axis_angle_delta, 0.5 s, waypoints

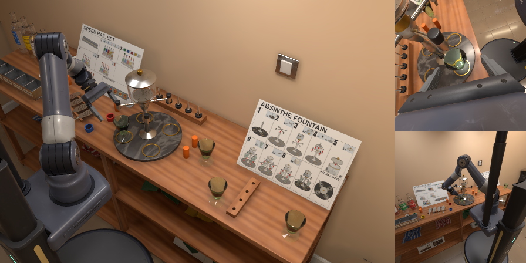R 423 160 168, 0 -71 -70, -100 0 0, 96. Base. Camera -373 -870 1290, 58 41 -71, 58 -82 0

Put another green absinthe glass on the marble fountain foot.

position: -9.5 -3.9 4.4; rotation: 0.21 -0.02 -0.98 4.3
base: 0.0 0.0 0.0
